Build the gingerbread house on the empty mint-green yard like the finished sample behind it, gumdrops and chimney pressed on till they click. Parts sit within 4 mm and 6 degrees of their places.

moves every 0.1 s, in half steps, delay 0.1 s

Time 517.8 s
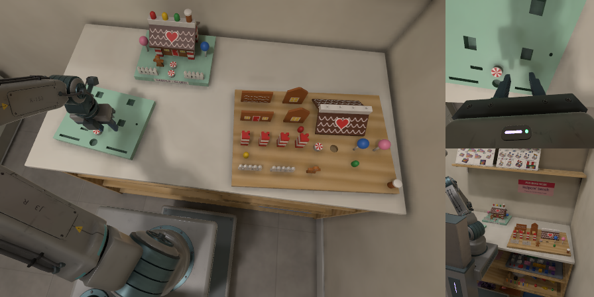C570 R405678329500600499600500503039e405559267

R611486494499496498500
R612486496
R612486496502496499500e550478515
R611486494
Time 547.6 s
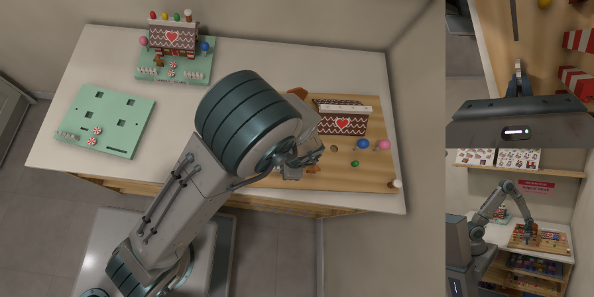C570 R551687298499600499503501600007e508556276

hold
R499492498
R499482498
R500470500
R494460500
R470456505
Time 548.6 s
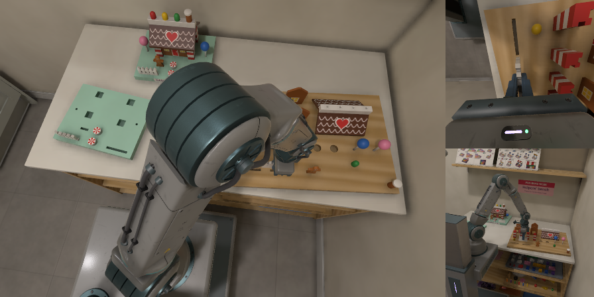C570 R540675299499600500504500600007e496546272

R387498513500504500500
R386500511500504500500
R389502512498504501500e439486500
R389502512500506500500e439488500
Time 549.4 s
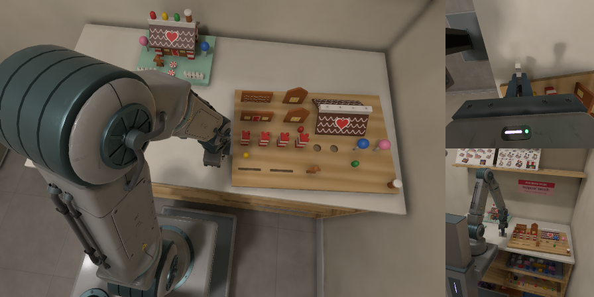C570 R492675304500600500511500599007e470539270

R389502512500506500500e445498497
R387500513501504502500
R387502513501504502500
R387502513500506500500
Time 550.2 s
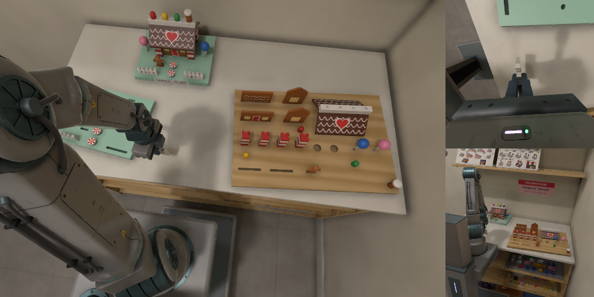C570 R444676309501600499518501598007e446540269

R389504512500506500500e436516497
R391506512500504500500e434520496
R399506511501504502500
R420508508
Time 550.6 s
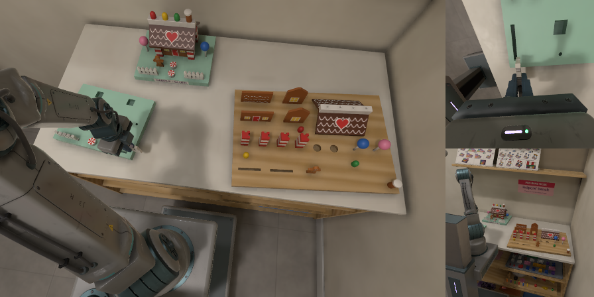C570 R420677312500600499522501597007e433544269

R444510506500502500500
R471514504
R491514502
R501508502
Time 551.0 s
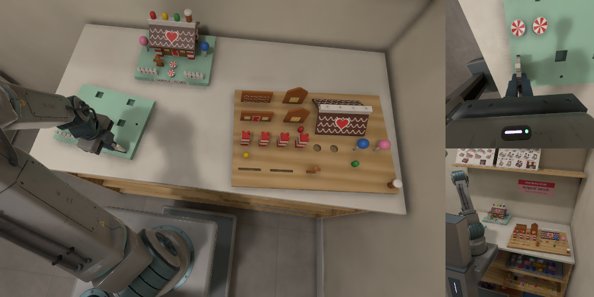C570 R407679313501600499524501597007e425547270

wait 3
R500500500
hold
hold
R502506499501500502500
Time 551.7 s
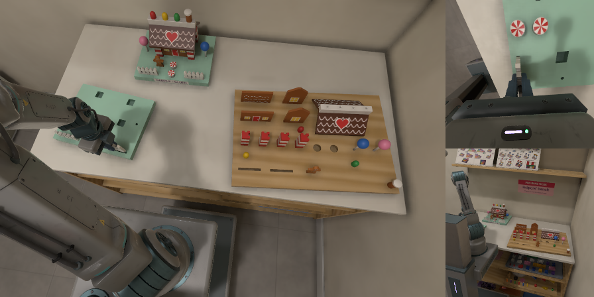C570 R407680313500600499524501597007e425548270

R502512499
R502516499
R502518499
R502518499
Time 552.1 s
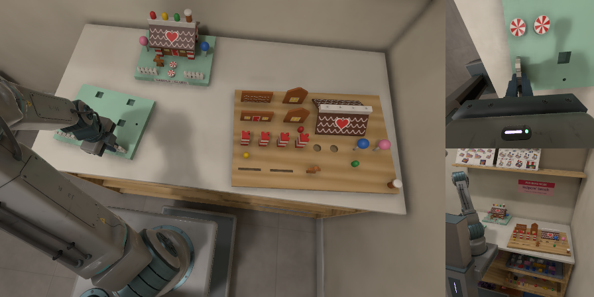C570 R407683313500600500524500597008e424549272

R500518500
R500516500
R500512500
hold
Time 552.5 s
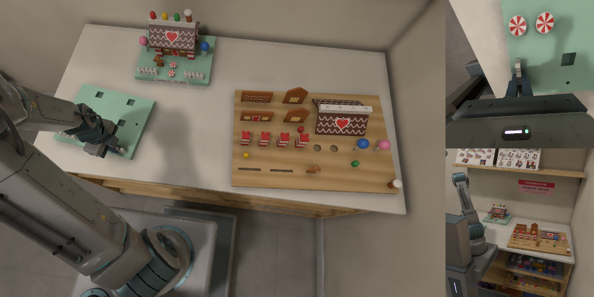C570 R407687313500600500524500597008e423551274

hold
R500504500498500501514
hold
hold
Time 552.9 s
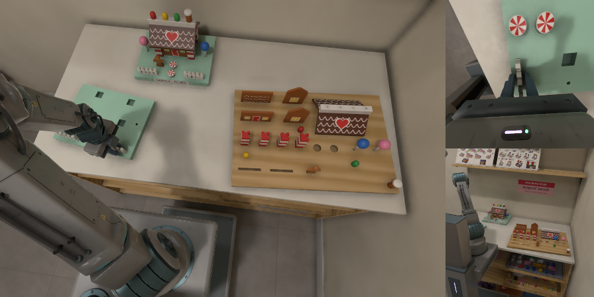C570 R407687313499600499524501597022e423551275

hold
hold
hold
hold
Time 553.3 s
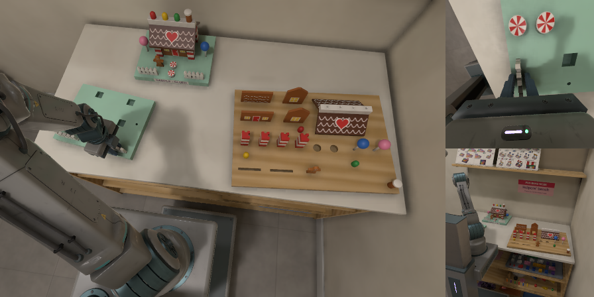C570 R407687313499600499524501597022e423551275

R502498499
R500490500
R500480500
R500466500
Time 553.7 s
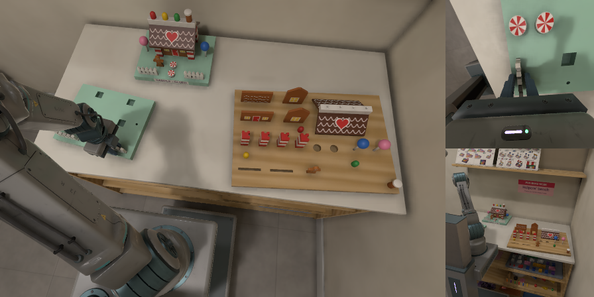C570 R407686313499600499524501597022e424551275

R504456499
R520448499
R544446496500498500500
R573454493
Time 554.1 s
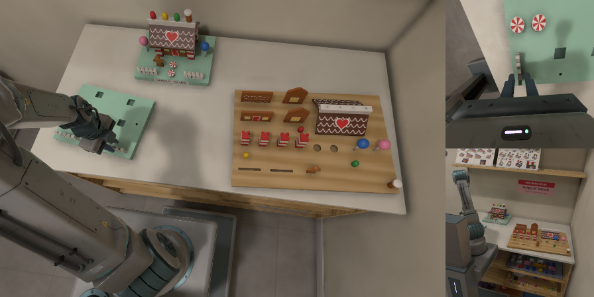C570 R410676313499600499524501597022e428546269

R593468491500496500500
R603480491e550476481
R606488491500496500500
R607494490500496497500
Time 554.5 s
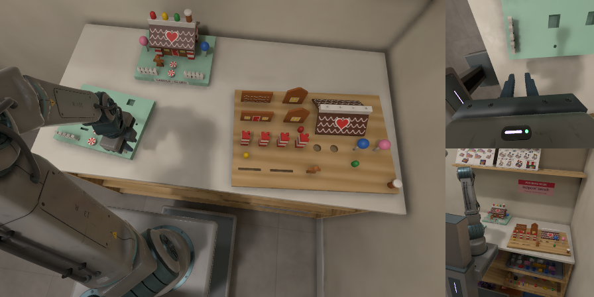C570 R430670311499600500522501598022e440539264

R608496491500496497500
R607498490500496500500
R607498490500496500500
R607500490499496498500
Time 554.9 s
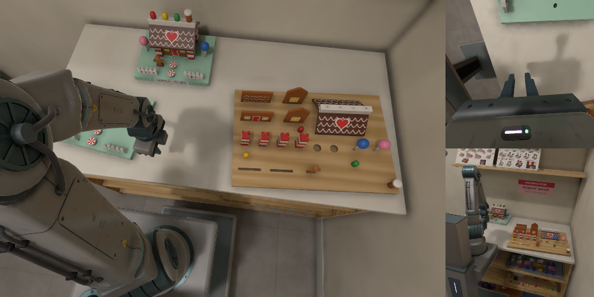C570 R453669308499600500519501598022e451536262

R607500490499496498500
R607498490500496500500
R607498490502496499500
R607498490500496497500e532504509
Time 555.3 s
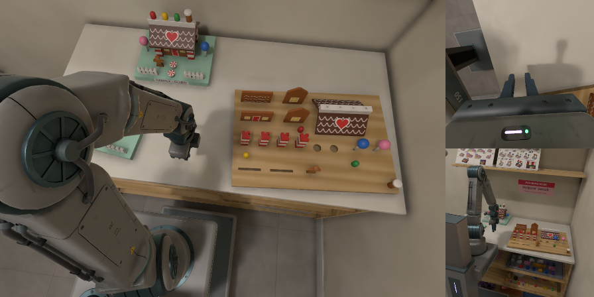C570 R476669306498600500516501599022e460536263

R607500490499496498500e531506515
R606500491500496500500
R607500490500496500500
R607498490500496497500
